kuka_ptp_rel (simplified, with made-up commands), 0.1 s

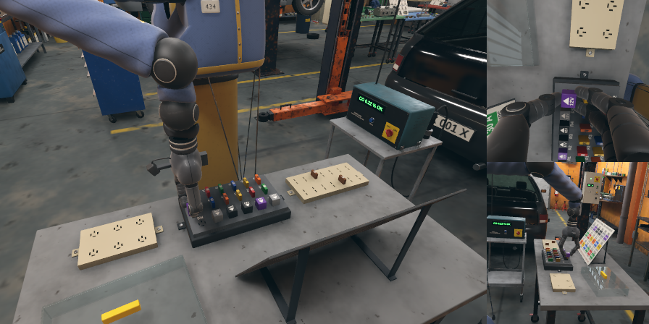R joints 99 47 -117 106 -69 1 -31, 721 -313 117, -2 0 -100, -100 3 2, 19, tips 0 -20 176, 15 21 177, -15 21 178. Torso joints 830. Base. Camera 1257 -403 620, -75 33 -57, 40 92 0

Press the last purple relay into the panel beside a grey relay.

PTP_REL {A1 -0.48, A2 -0.67, A3 0.09, A4 -0.28, A5 0.10, A6 -0.23, A7 0.43}
GRIP(4.5)
